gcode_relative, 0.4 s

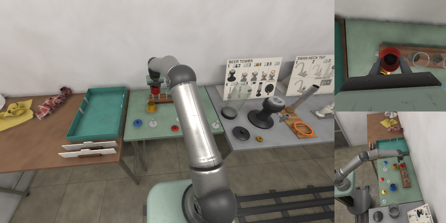R 746 160 127, 26 4 -97, 16 -99 0, 47. Base. Camera 9 143 725, 64 -6 -76, -9 -100 0

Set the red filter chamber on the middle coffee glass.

G91 G1 X0.0 Y0.3 Z-3.4 A0.0 B0.0 C0.0 S37.3
